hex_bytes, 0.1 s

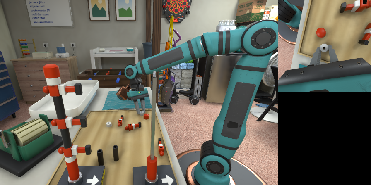R 7 388 737, 17 94 -28, -85 0 -53, 25. Camera 417, 0 35 94, 100 1 0

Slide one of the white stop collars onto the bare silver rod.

82A8117B1800800800D72
